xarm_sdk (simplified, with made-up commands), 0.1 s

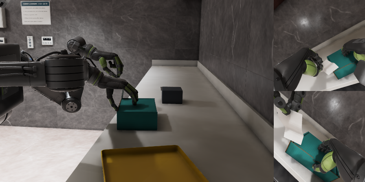R 507 28 68, 34 8 -94, 94 4 35, 55, tips 15 12 124, 21 82 126, 4 82 125, -12 83 122, -28 85 109. L 477 168 161, 41 -21 -89, -90 8 -43, 0, tips 16 -42 122, 23 -54 125, 6 -53 124, -10 -43 56, -22 -41 51. Base. Camera 472 -983 319, 8 98 -19, 100 -8 1
right.set_servo_cartesian([507.3, 28.2, 68.5, 159.6, -3.5, 93.8])
right.set_gripper_position(490)
right.move_thumb(15.2, 11.7, 124.3)
right.move_index(21.2, 82.1, 125.7)
right.move_middle(4.4, 81.9, 125.5)
right.move_ring(-12.3, 82.6, 121.9)
right.move_little(-27.5, 84.5, 109.0)
left.set_servo_cartesian([477.1, 168.4, 160.8, -154.1, -8.6, -99.5])
left.set_gripper_position(0)
left.move_thumb(16.1, -41.8, 122.0)
left.move_index(22.9, -53.8, 124.7)
left.move_middle(6.4, -53.0, 123.8)
left.move_ring(-10.1, -43.2, 55.6)
left.move_little(-21.7, -41.4, 50.7)
base.move(0.0, 0.0, 0.0)

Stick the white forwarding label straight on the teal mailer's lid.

right.set_servo_cartesian([507.2, 28.5, 67.1, 159.9, -3.5, 93.8])
right.set_gripper_position(493)
right.move_thumb(15.3, 11.6, 124.3)
right.move_index(21.2, 82.3, 125.7)
right.move_middle(4.9, 81.1, 125.6)
right.move_ring(-12.3, 82.8, 121.9)
right.move_little(-27.5, 84.1, 109.5)
left.set_servo_cartesian([477.6, 168.3, 160.6, -154.1, -8.7, -99.5])
left.move_thumb(17.1, -49.0, 119.8)
left.move_index(22.2, -49.1, 123.4)
left.move_middle(6.1, -49.7, 122.3)
left.move_ring(-10.2, -43.5, 55.3)
left.move_little(-20.9, -40.5, 51.5)
base.move(0.0, 0.1, 0.0)
